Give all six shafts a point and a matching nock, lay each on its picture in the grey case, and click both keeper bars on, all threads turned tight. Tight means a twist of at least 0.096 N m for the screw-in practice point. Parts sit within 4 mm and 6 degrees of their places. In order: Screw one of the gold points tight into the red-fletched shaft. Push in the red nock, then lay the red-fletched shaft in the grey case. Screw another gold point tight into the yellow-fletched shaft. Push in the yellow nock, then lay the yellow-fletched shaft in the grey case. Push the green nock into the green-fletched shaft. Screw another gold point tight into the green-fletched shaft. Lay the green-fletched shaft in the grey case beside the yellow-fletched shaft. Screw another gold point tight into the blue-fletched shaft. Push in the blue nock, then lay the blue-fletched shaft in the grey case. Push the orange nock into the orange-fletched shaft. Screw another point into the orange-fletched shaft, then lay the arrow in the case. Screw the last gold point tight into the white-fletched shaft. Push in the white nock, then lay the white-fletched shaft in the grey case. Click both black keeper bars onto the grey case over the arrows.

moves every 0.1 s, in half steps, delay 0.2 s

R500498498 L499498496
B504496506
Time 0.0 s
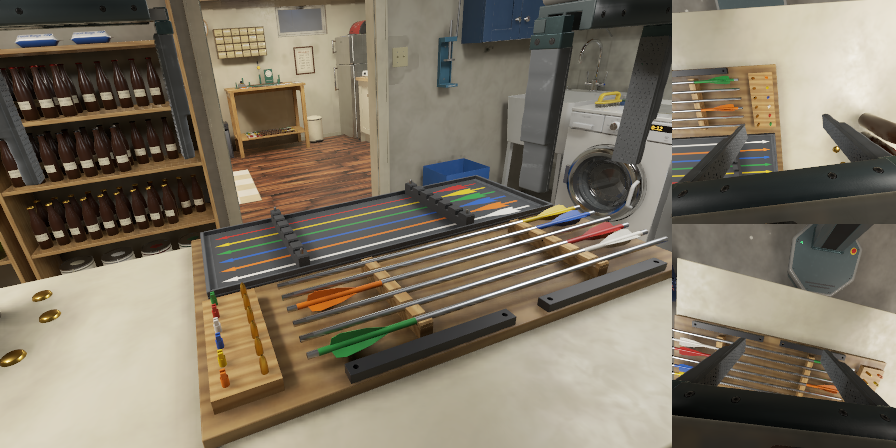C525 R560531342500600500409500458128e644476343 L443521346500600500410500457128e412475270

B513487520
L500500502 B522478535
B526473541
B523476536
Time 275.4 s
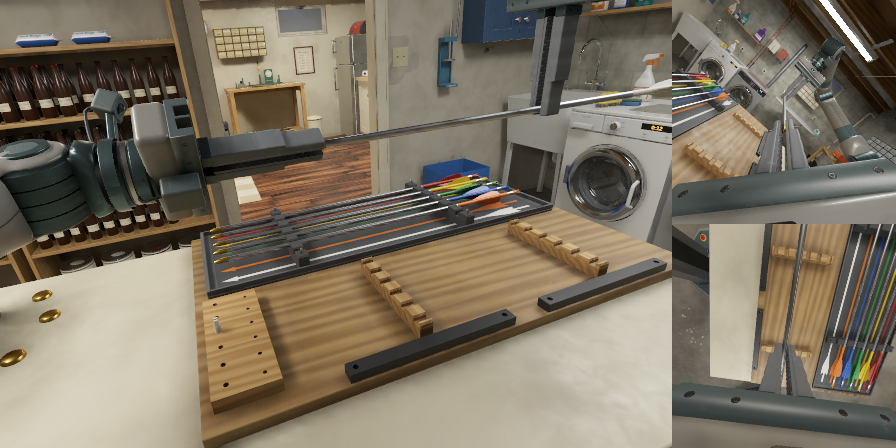C525 R571523386500600500465500594008e649481362 L495521358594500535524427436007e399530256

L500500498604500538500
L500498498559500521500
hold
hold
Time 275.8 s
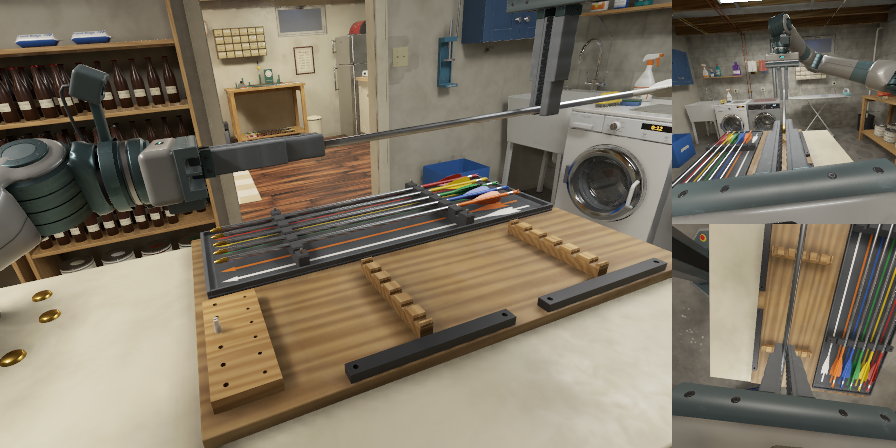C525 R571523386500600500466500594008e649481362 L495522358594500535535495406007e403541257

hold
hold
L499498496455500483511
L499498496408500465500e484450500
L499498496370500452500
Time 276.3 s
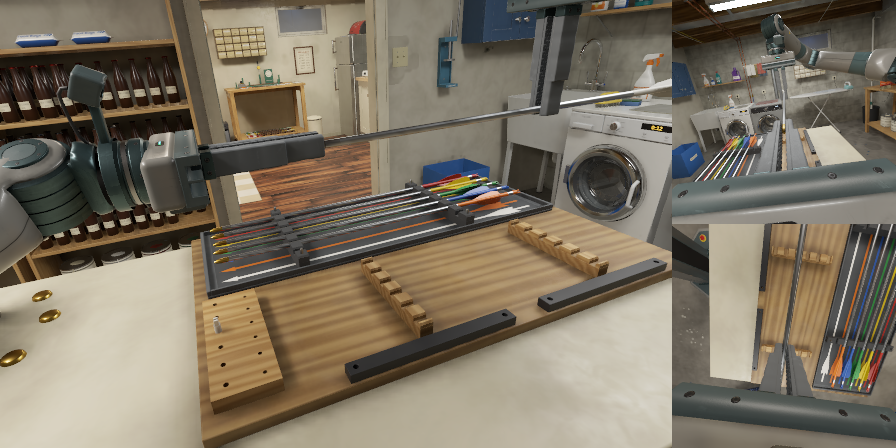C525 R571523386500600500466500594008e649481362 L495521358594500535535501406007e404543257

L499498498358500449500
L499498498354500448500
L499498498354500448500
L499498498352500447500
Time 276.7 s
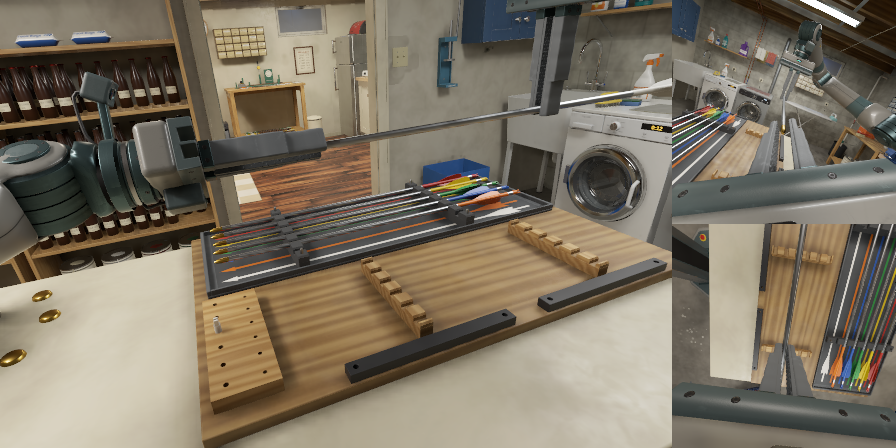C525 R571523386500600500466500594008e649481362 L495521358594500534527440425018e400534256

L499498498352500447500e492426506
L499498496354500448500
L499498496354500448500
L499498496354500448500
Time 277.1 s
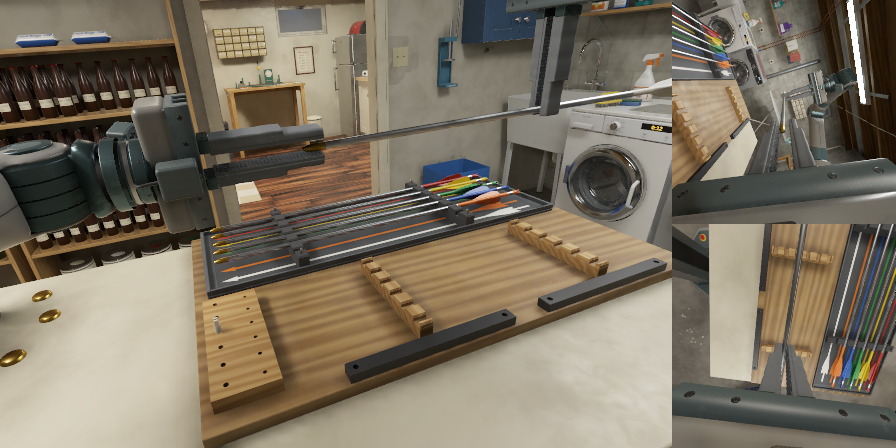C525 R571523386500600500466500594008e649481362 L495521358594500534501400497018e398522257

Re495498503 L499498498354500448500e503424511
L499498498354500448500
L499498498354500448500
L499498496352500447500
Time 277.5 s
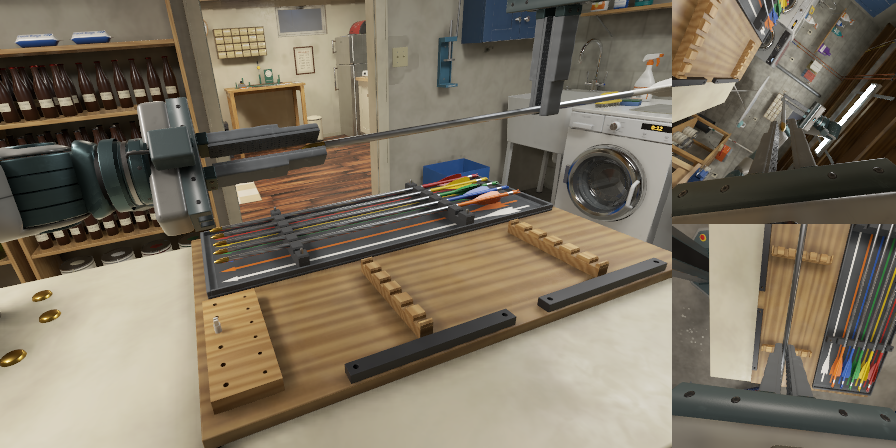C525 R571523386500600500466500594008e649481362 L495521358594500534474435571018e398510257

L499498496352500447500e518424519
L500498498354500448500
L500498498354500448500
L499498498354500448500
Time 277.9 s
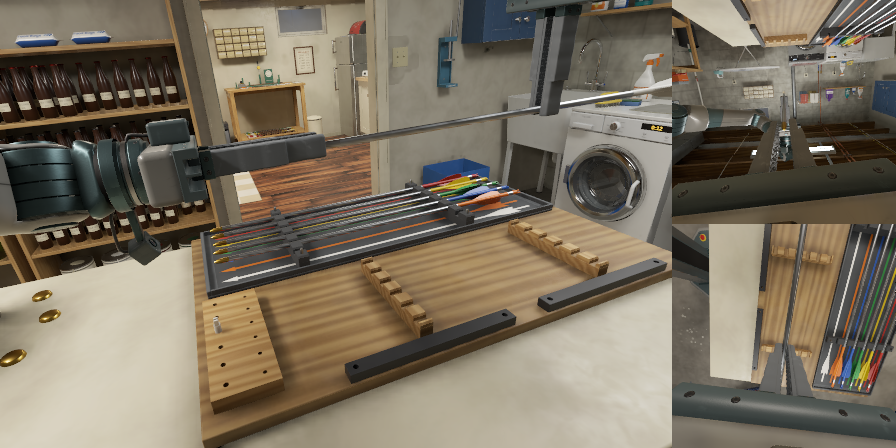C525 R571523386500600500466500594008e649481362 L495521358594500534466519592018e400498259

L499498496355500446500e531432524
L499498496355500446500
L500498498354500448500
L499498498354500448500
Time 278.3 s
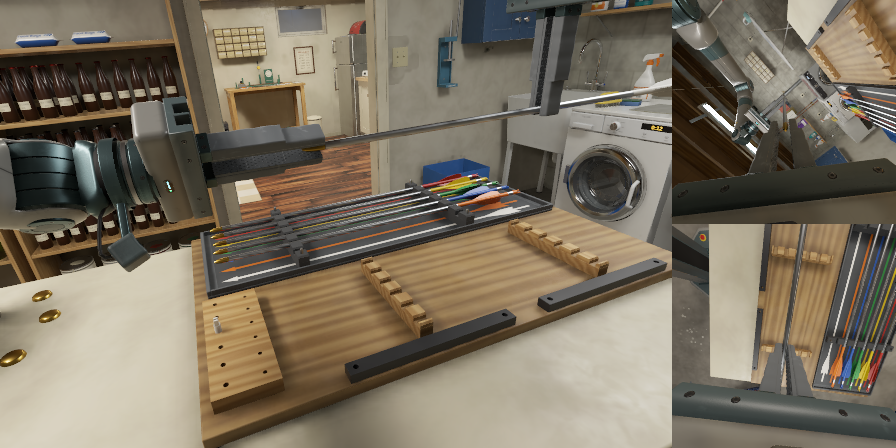C525 R571523386500600500466500594008e649481362 L495521358594500535484589543018e403486262

L499498498370500452500e537448527
L499498496447500481500
L501498496536500513482
L501498496604500538500
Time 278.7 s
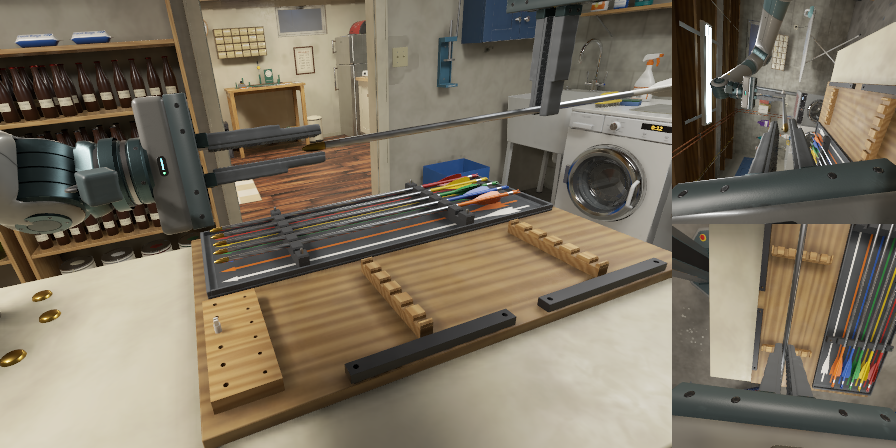C525 R571523386500600500466500594008e649481362 L495522358594500535513592464018e409476266

L499498496634500549500e457584475
L497498497646500552500
L499498498647500555500
L499498498647500555500
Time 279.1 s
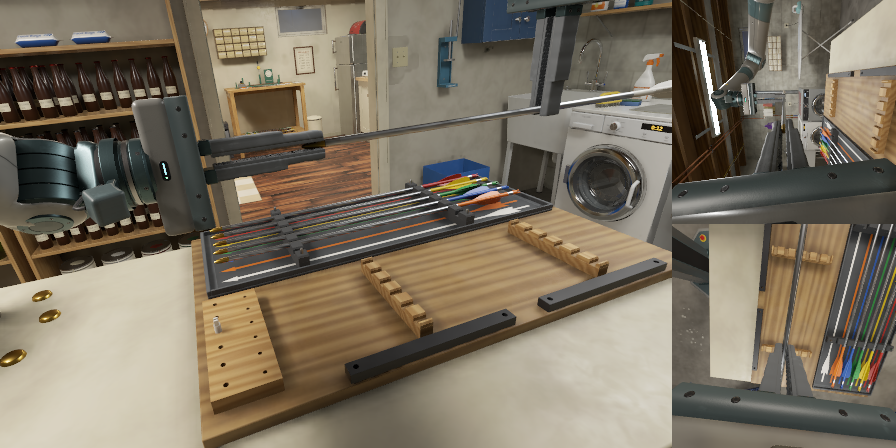C525 R572523386500600500466500594008e649481362 L495522358594500534500600498007e406481264

L500498498647500555500e481568487
L500498498647500555500
L499498498648500553500
L499498498648500553500
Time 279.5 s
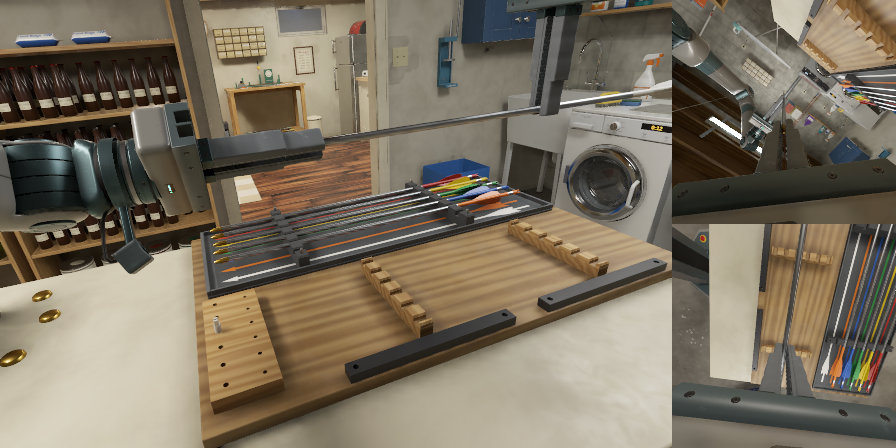C525 R571523386500600500466500594008e649481362 L495522358594500534473563573007e400495260

L499498496648500553500
L499498496648500553500
L499498496646500552500e498570493
L499498498646500552500
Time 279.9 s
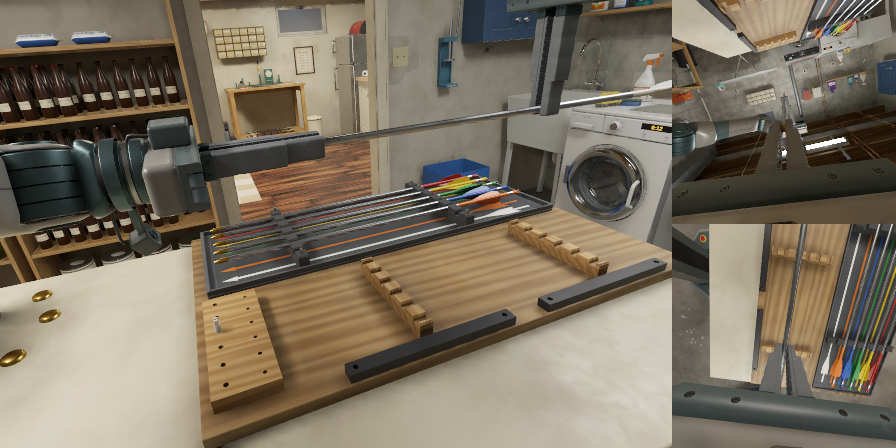C525 R571523386500600500466500594008e649481362 L495522358594500534467478592007e398507258

L500498498646500552500
L500498498648500553500
L501498496648500553500
L499498496648500553500
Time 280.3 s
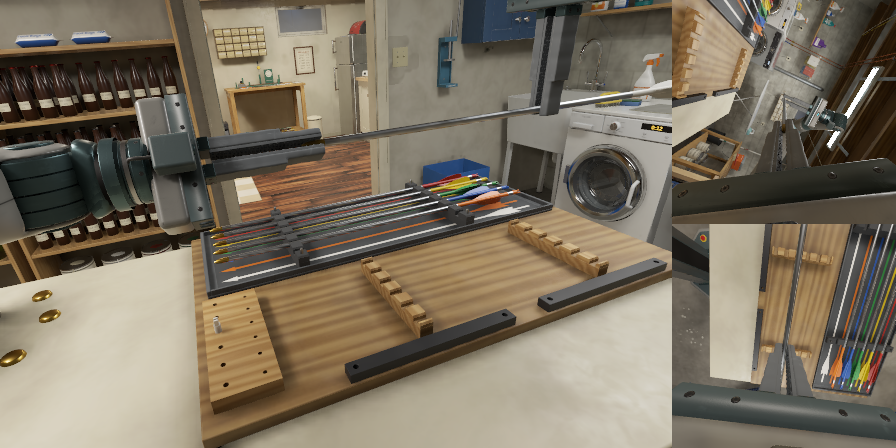C525 R571523386500600500465500594008e649481362 L495522358594500534485410542007e398518257

L499498496646500552500e516568504
L499498496646500552500
L499498498646500552500
L500498498647500555500
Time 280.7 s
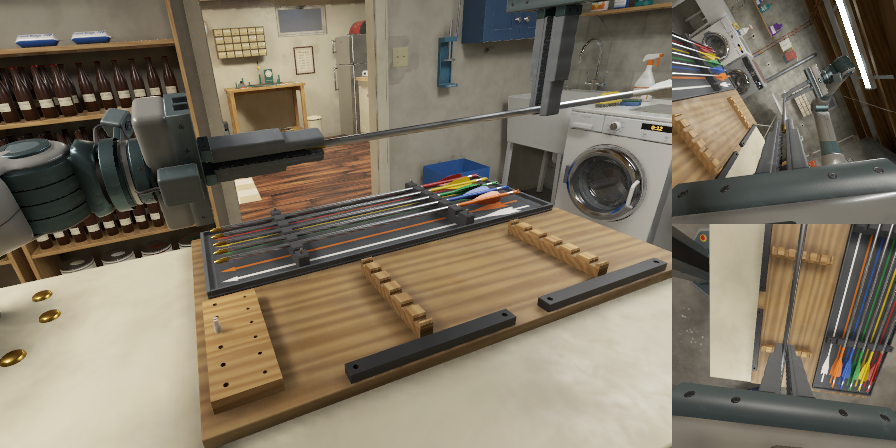C525 R571523386500600500465500594008e649481362 L495522358594500535515410460007e400531256

L500498498647500555500
L499498498647500555500
L499498498642500551500e534566512
L499498498610500539500
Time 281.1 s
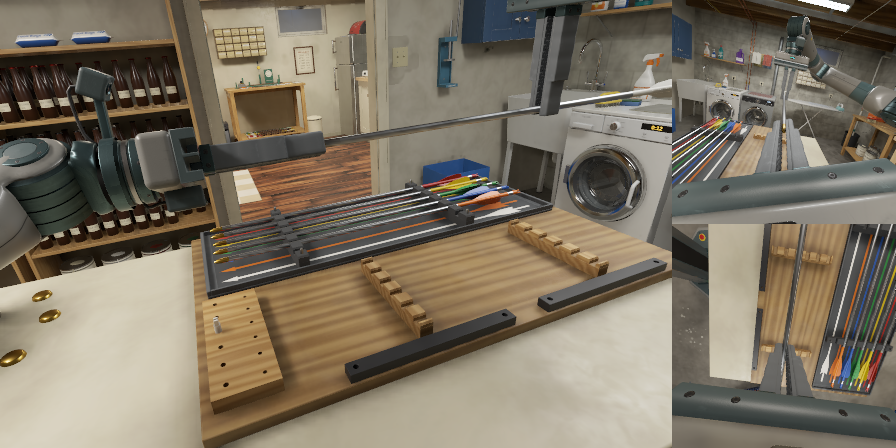C525 R571523386500600500466500594008e649481362 L495521358594500535534477409008e403542257

L499498496572500526500
L499498496536500513500
hold
L500498498506500501500
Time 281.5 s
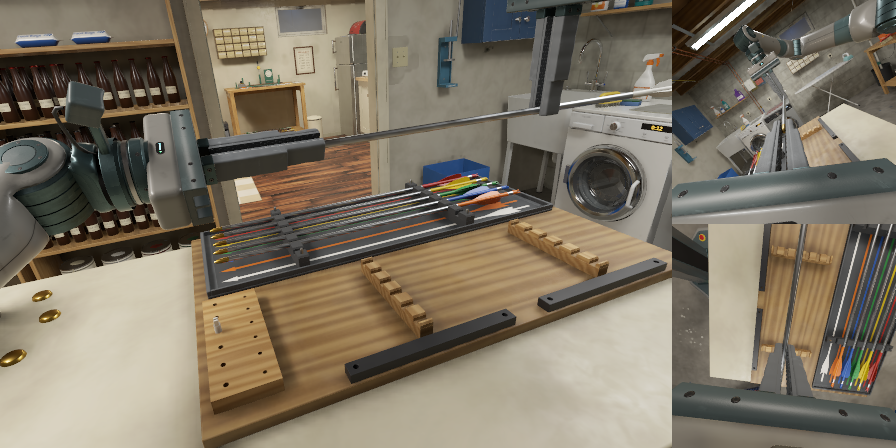C525 R571523386500600500466500594008e649481362 L495522358594500535531546417008e408551259

hold
hold
hold
L499498496536500513500
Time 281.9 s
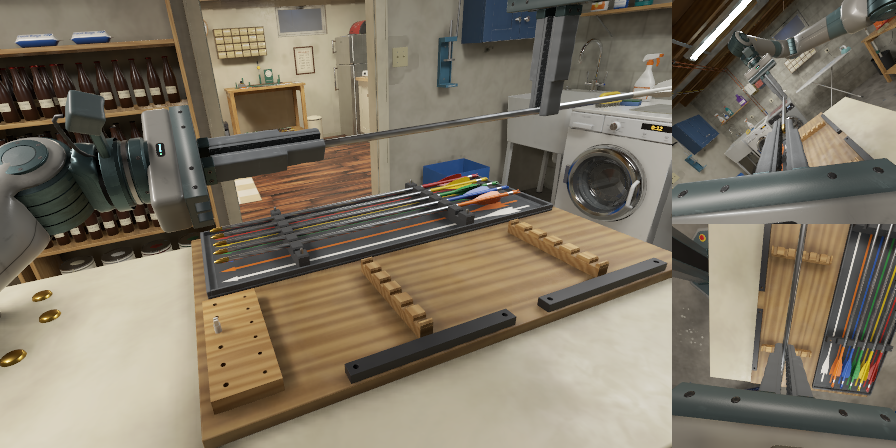C525 R571523386500600500466500594008e649481362 L495522358594500535529552420007e408552259

L499498496570500525500
L499498496597500534500
L499496496600500537500
L500498498574500526500
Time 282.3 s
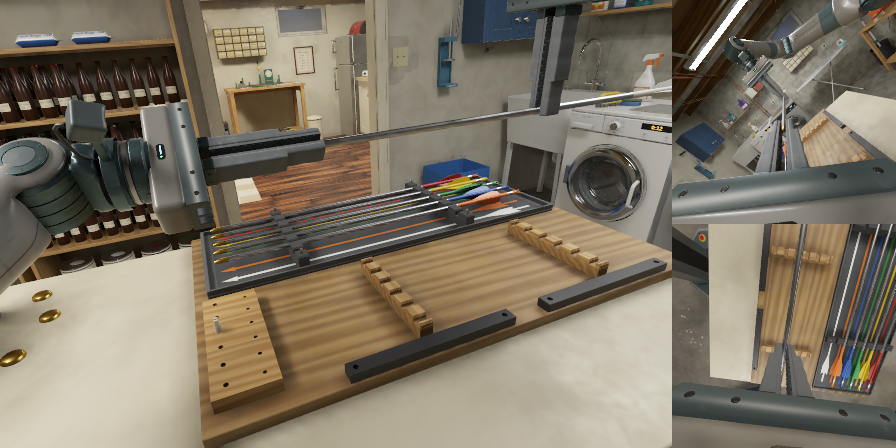C525 R571523386500600500466500594008e649481362 L495522358594500535526566429008e410554259

L500498498542500514512
Le503500505
hold
L499498496500500500500
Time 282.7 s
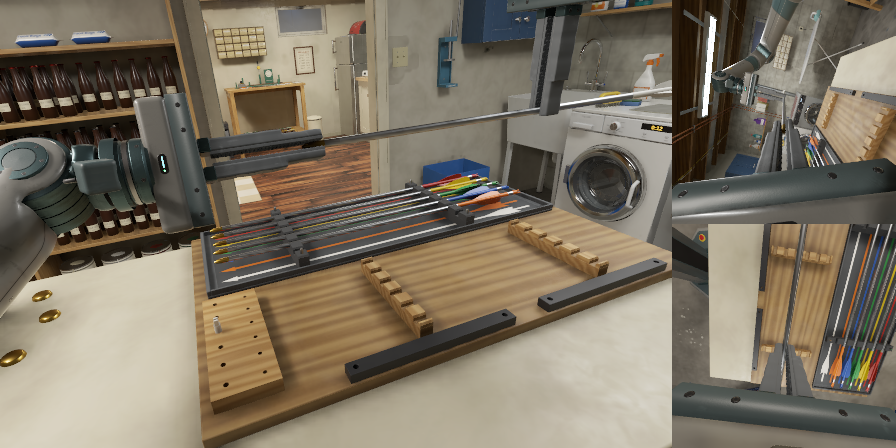C525 R572523386500600500466500594008e649481362 L495522358594500534513593466007e414559261

L497498495
R504496499 L494498492
R510496500500502500500 L484498490498500501503
R516496502500510500500 L470502487489498502500
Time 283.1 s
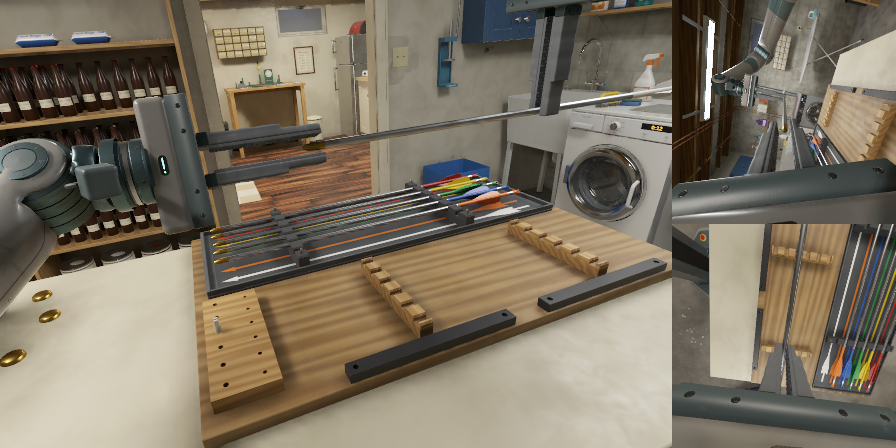C525 R571523386500600500466500594008e649481362 L495522358594500534512594467020e413559261

R518498502502522500500 L458508486476496504500
R516498502502542500500 L450518486453494507500
R510498500502562500500 L449528488429490511500
R504496499500582500500e500494498 L449538490408484514500
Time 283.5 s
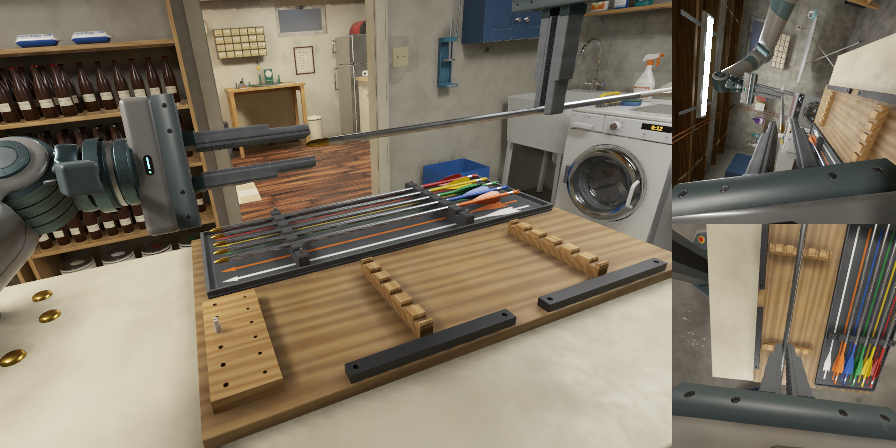C525 R574523387500600500470500596008e650482362 L491522357594503535512592462023e411557258

R500496498500594500500 L449544491395478517503
R497496497500602500500 L448548493392468519500
R495498495500604500500e496488499 L450550494392460519500
R495498495500606502500 L450554492396452522500
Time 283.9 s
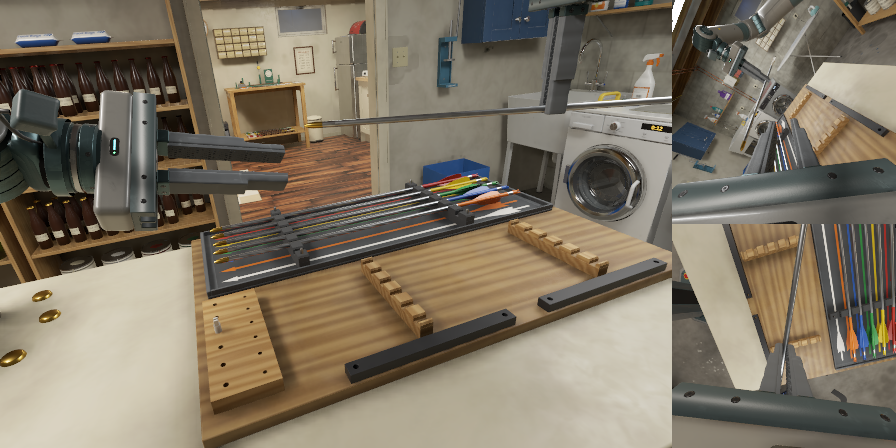C525 R575523387500600500512500599008e651482361 L483528356590526535510566425026e402541255

R495498495501606502500 L450554492398446522500
R495498495502606500500e494486499 L452556494404438524500
R493498494500606500500 L452556494407432527500
R493496494500606500500 L454558495415424529500
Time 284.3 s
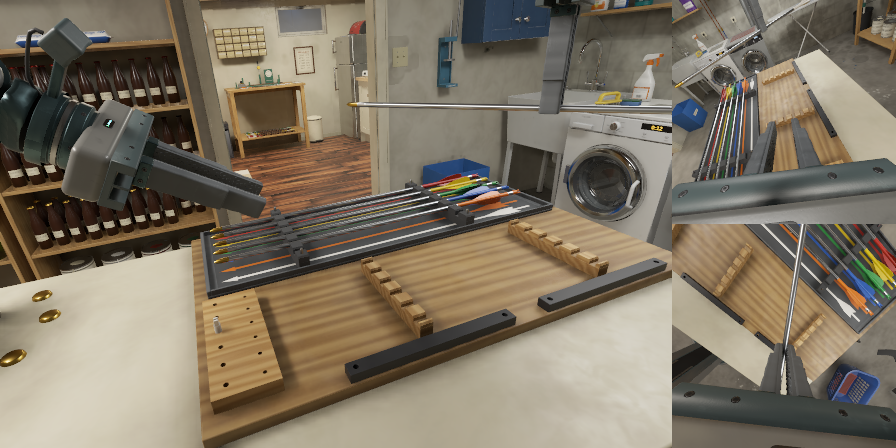C525 R574523387500600500567500574008e651480360 L475537355577556530527514405026e398521256

R493496494500606500500 L452556494420420532500
R495498495502606500500e494486499 L454558493428414534500
R495498495502606500500 L456558493434410535500
R495496495502606500500 L458560494441406539500
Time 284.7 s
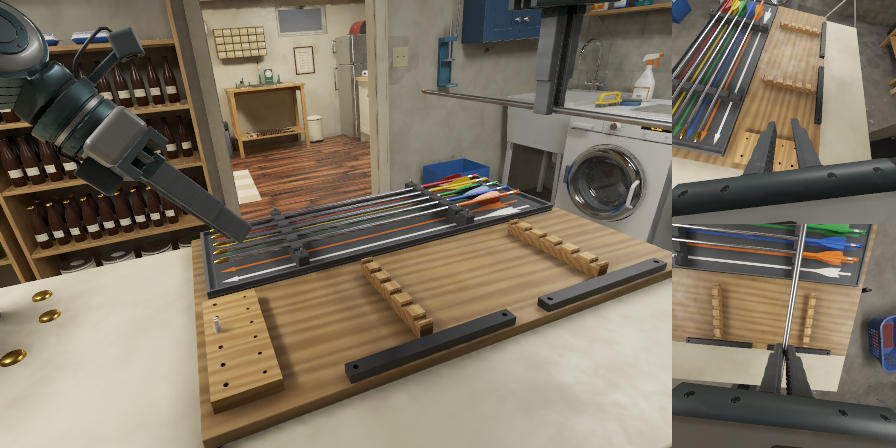C525 R573523387500600500598500522008e651478360 L468547355556580522564476427026e400505261

R495496495500606502500e494484499 L458560496447402540500e554430558
R495496497500606502500 L460562496457404543500
R495498497500606500500 L462564497465408543500
R495498495500600500500 L470568495474424537500
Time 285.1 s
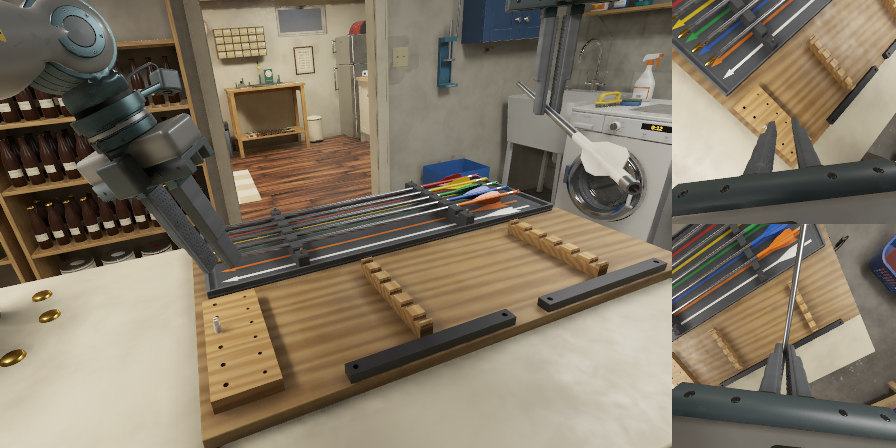C525 R573523386500600500592500462008e651476359 L461557354528595512595475479026e406493269

R493498494500590500500e492484498 L479570495483442529500
R495496495500572500500 L485572494490466516500
R495496495500552498500 L493568496496482509500
R497496495502530500500 L497558497
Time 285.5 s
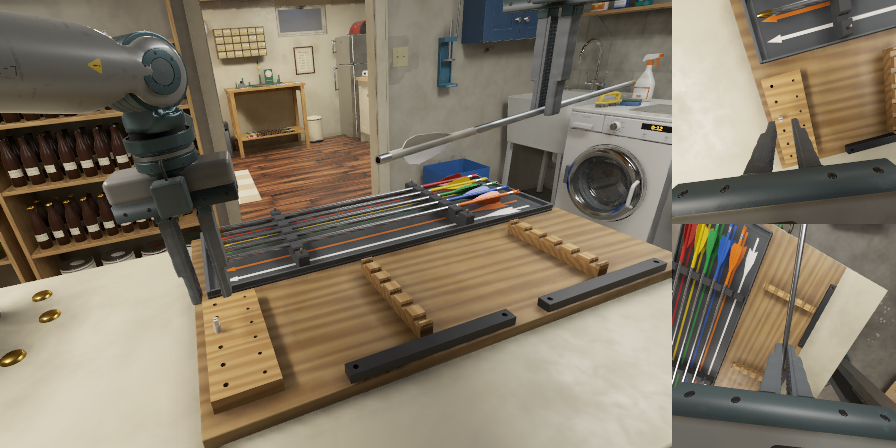C525 R572523386500600500556500417008e650474359 L456569354504600502596496527026e414488278

L501542496
R501498496500504500500 L500526498
L501516496
hold
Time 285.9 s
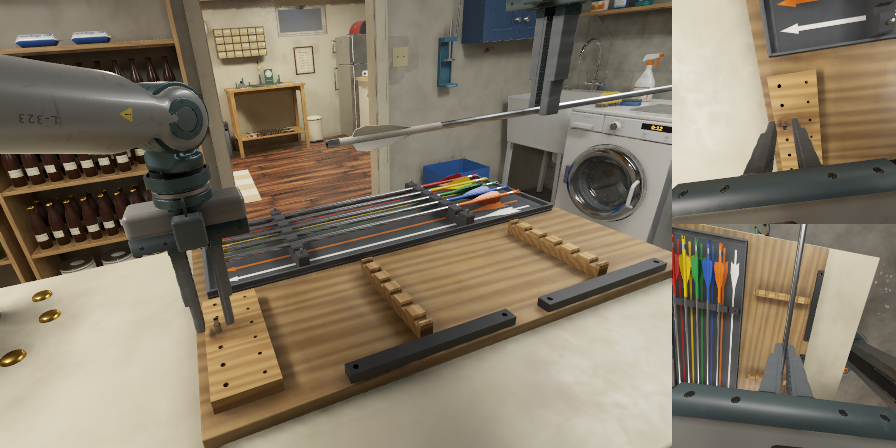C525 R571523386500600500535500406008e650472358 L454579354500600500594501535026e416492281

R499498498
L499500498
hold
R499498496500502500500
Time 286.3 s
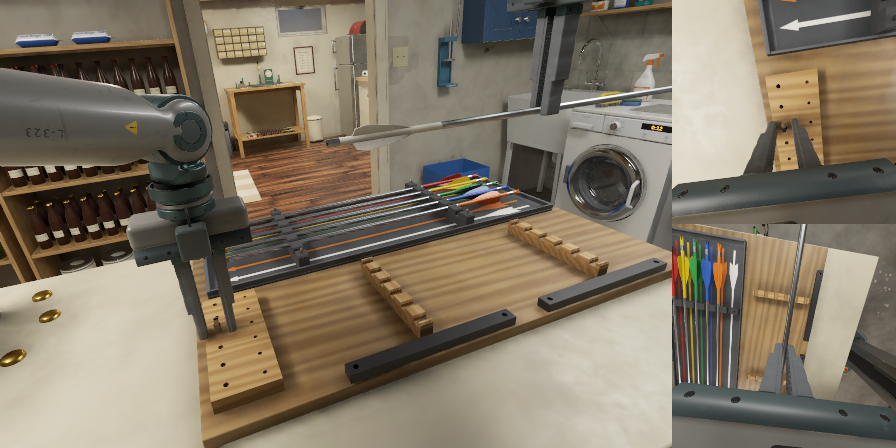C525 R572523386500600500535500406008e650472358 L455581354499600500594501535026e416493281

hold
hold
hold
L499498498500500500474
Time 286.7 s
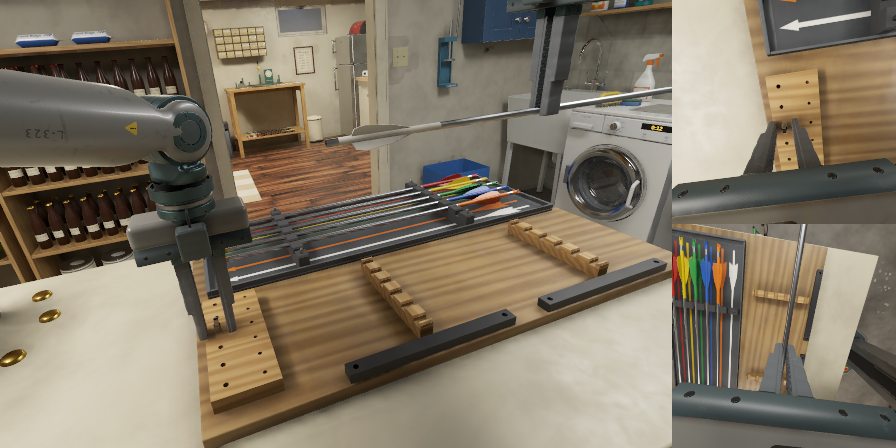C525 R571523386500600500534500406008e650472358 L455582354499600500594501535026e416493281

R500496498
hold
hold
L499494496
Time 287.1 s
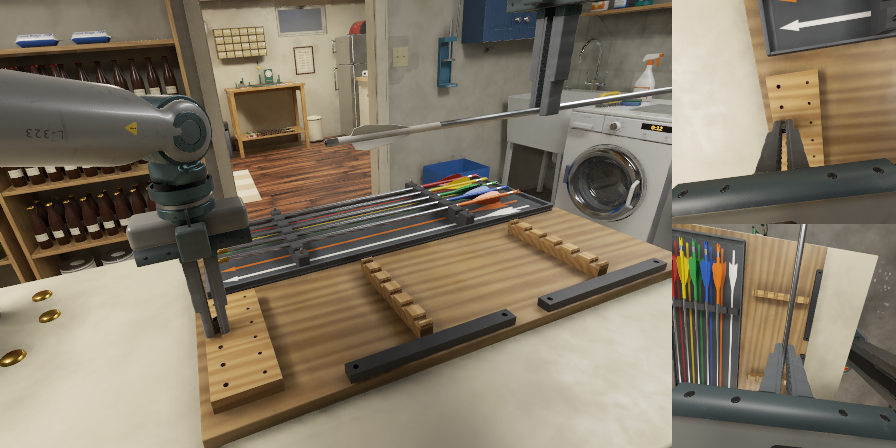C525 R571523386500600500534500406008e650472358 L455582354500600500594501535008e416493281

R499498496 L499488496
L501474496500500498500
L503456497501500494500
L511438497506502483500
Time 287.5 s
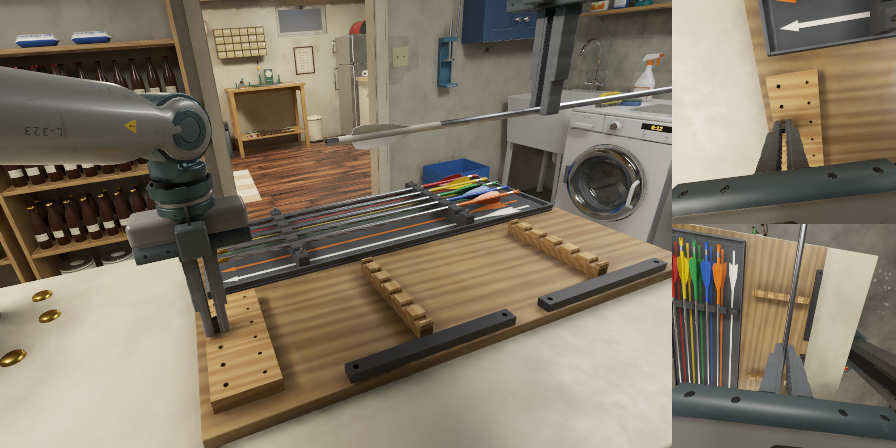C525 R572523386500600500534500406008e650472358 L455581354500600500594501535007e416493281

L523422497512502468500
L535412498519500449500e448508436
L546404497525500430500
L552400496528500418500
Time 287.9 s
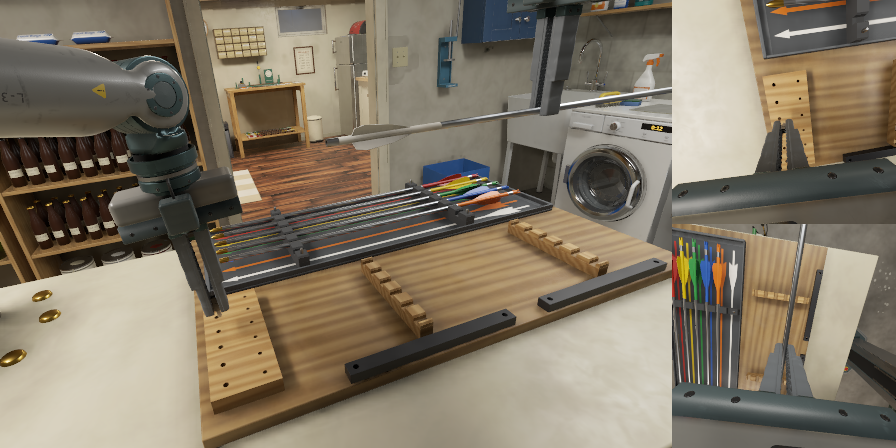C525 R572523386500600500534500406008e650473358 L457571354511599504593489534007e413491277

R499496498502500499500 L554396497532500411500
L554394497533500409500
L554390497533500407500
L553386494533500407500
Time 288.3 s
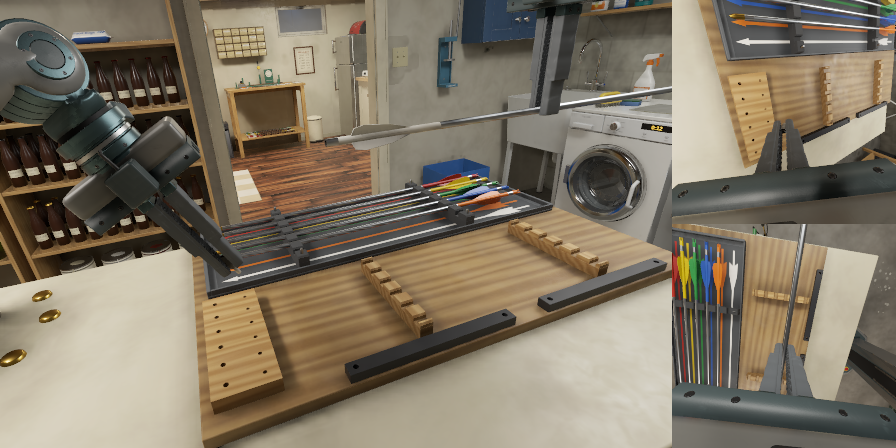C525 R571523386500600500534500406008e650473358 L466555354552583518578445529007e402498263

L549384493533500407500
L545386494532500411500
L542394496531498417500
L544410498525498430500
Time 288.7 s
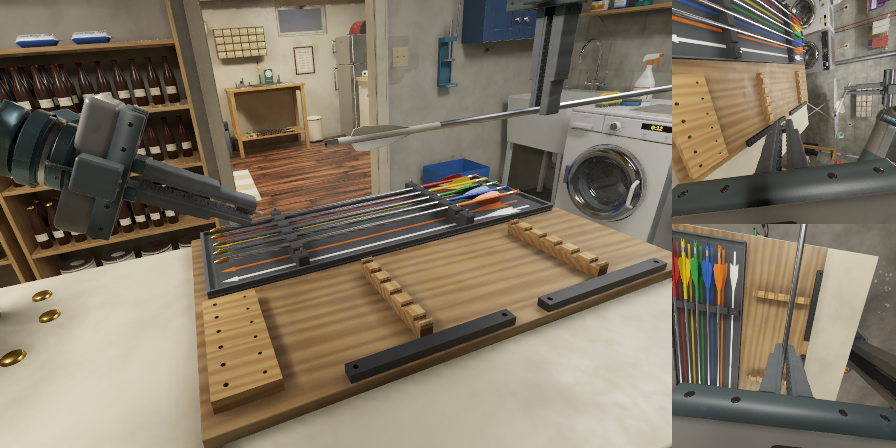C525 R571523386500600501534500406008e650472358 L475536353585543530540410515007e396516252

L547434503519498447500
L548458508512500466500
L541480510
L530490505
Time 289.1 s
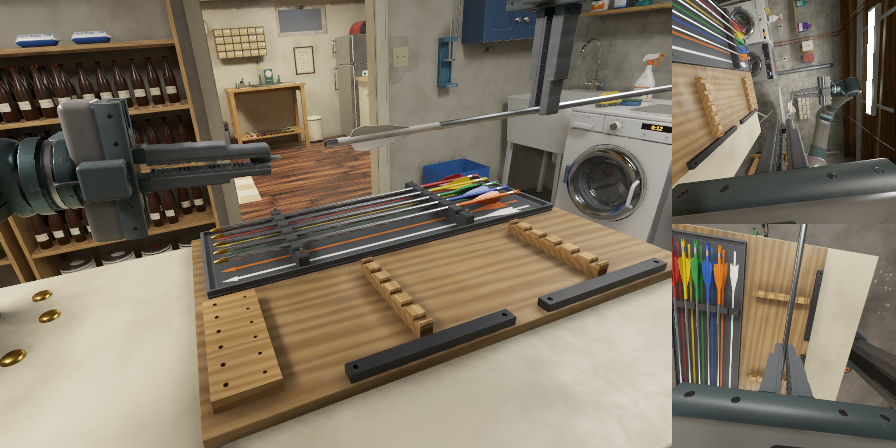C525 R571523386500600501534500406008e650472358 L482522354594505534505400502007e397534249

L516496502
R499498496
hold
hold
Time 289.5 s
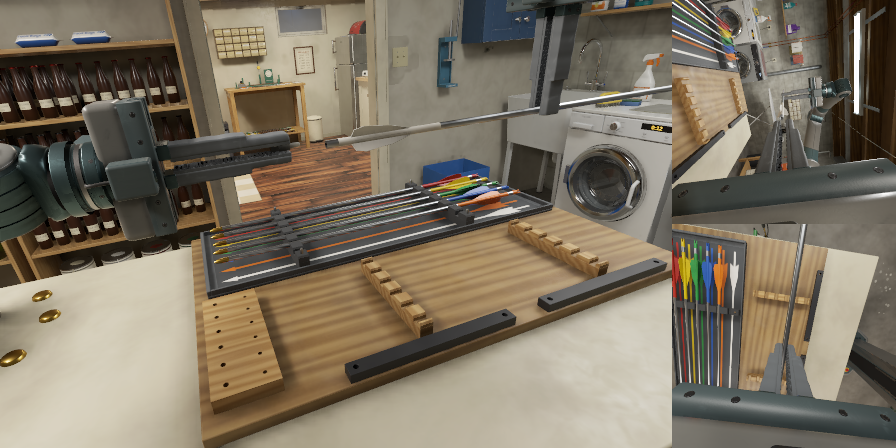C525 R571523386500600501534500406008e650472358 L486521355594500534500400500007e400539252

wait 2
L504500499
L510502500
L519504505
L525506506
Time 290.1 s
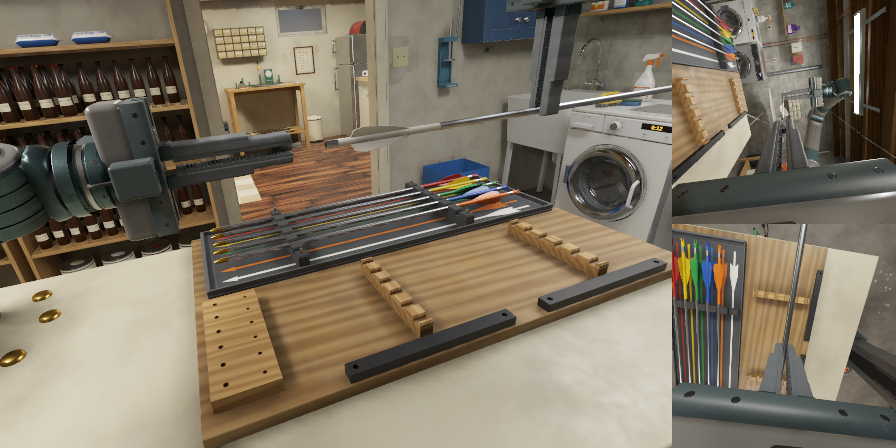C525 R571523386500600501534500406008e650472358 L487521355594500534500400500007e400539252

L529504507
L529502507
L527498507
L525498506
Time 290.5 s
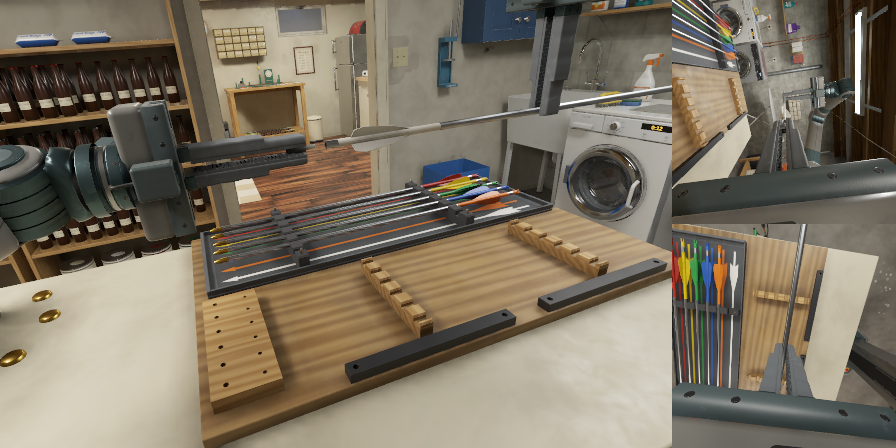C525 R571523386500600501534500406008e650472358 L491522357594500534500400500007e401540254

L523498506
L523498506
L523496506
L524496504
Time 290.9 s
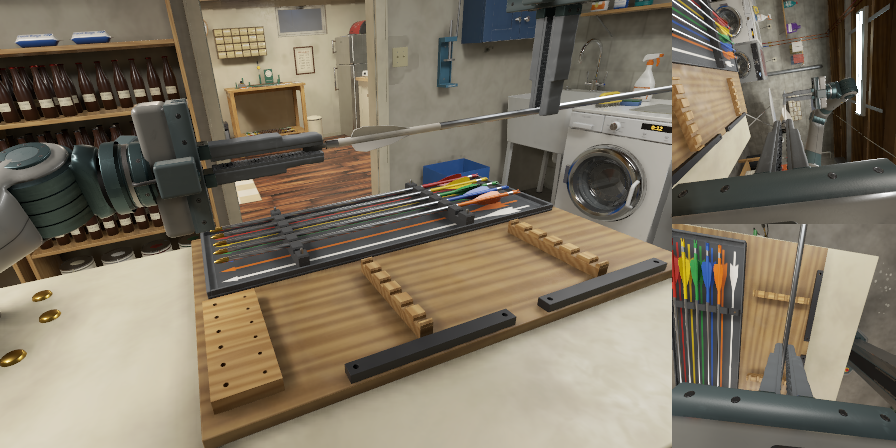C525 R571523386500600501534500406008e650472358 L495522359594500534500400500007e403540257

L522496501
hold
L509498496
L499498494
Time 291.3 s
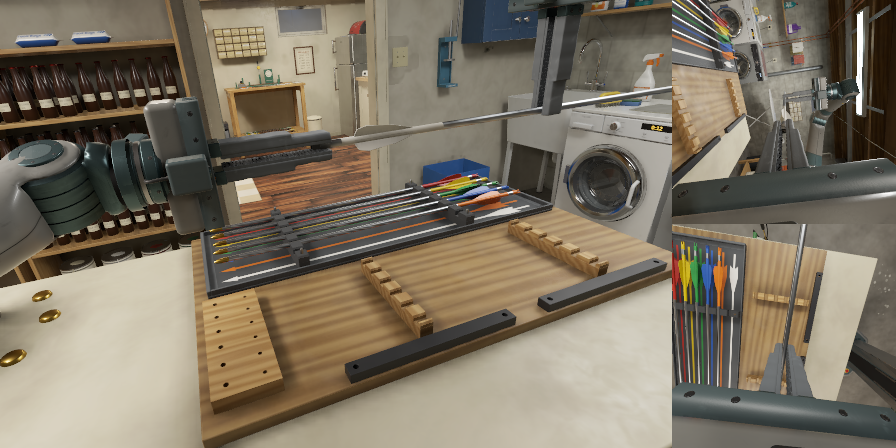C525 R572523387501600501534500406008e650473358 L497522360594500534500400500007e403540259

L492498492
L490498491
L490498491
hold
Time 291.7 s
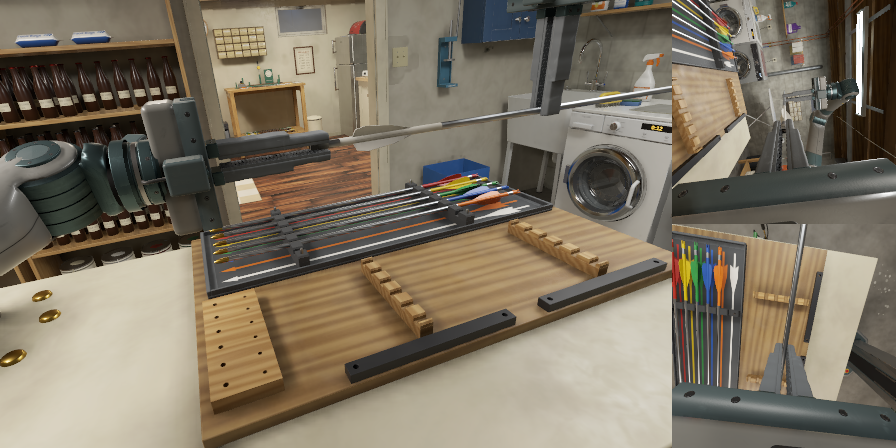C525 R572523386501600501534500406008e650472358 L497522359594500534500400500007e403540258

L495498495
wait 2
L497498497500500500512
hold
R506496499 L491498494e497494497
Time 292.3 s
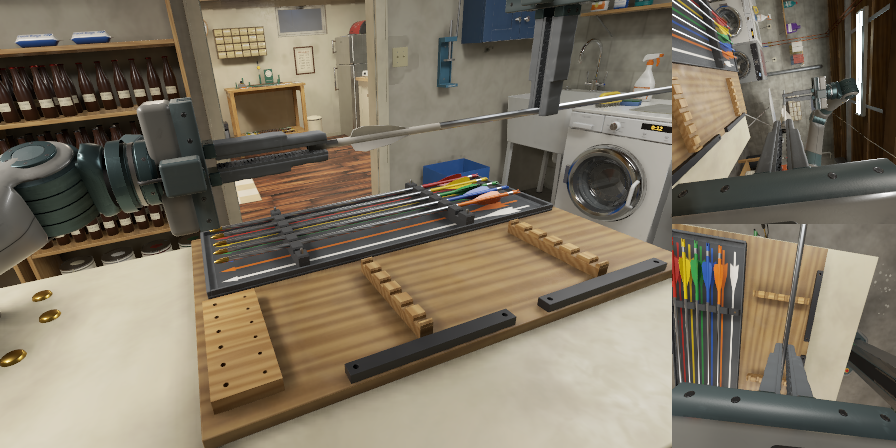C525 R571523386501600501534500406008e650472358 L496522359594500534500400500007e403540258

R512498501500498500500 L486498490502500500505
R515500508500488500500 L473500483508500508500
R515502516500474500500 L463504474516502520500
R508504527500452500500 L459508465531504541500
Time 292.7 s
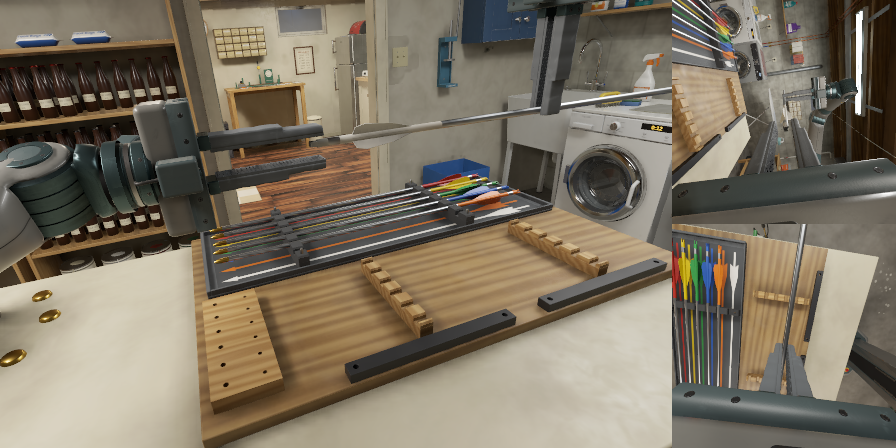C525 R572523387500600500534500406008e651473358 L495522358594500534500400500024e402539257

R500508535500432498500 L461514457547510559500
R488512542500414498500e472504520 L466522453560516574500
R479516544500402498500e466504522 L473528452566524584500
R472518547502394500500e461504525 L477536451567532587500
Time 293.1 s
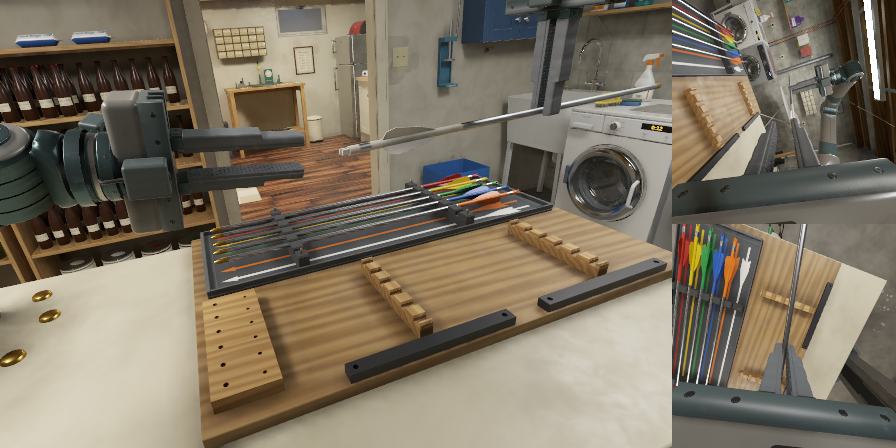C525 R574524391500600500555500417008e651475359 L489523354594512533518403485024e399533253

R468520546502392500500e458508527 L481540452565540588500
R464524545502390500500e456510528 L483546453561550587500
R462526544502390500500e452512529 L486550455557556586500
R460530544502390500500e450514529 L490554458552562581500
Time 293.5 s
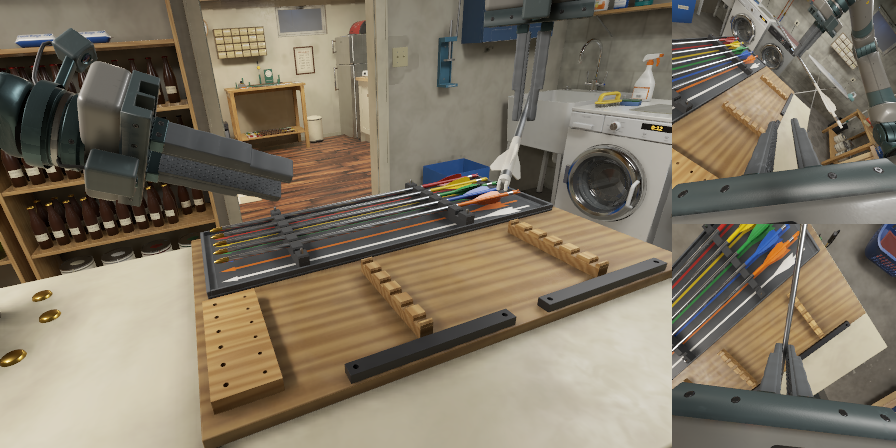C525 R570527399501600500592499461008e645476363 L485529346585544529553434446024e396522251

R457532543500392500500e448514528 L493554461544562575500
R453534540500392500500e443514529 L495544470533552560500
R449536539502392500500e443518529 L496532476523540543500
R447538539502390500500e441520529 L498520485512524526500
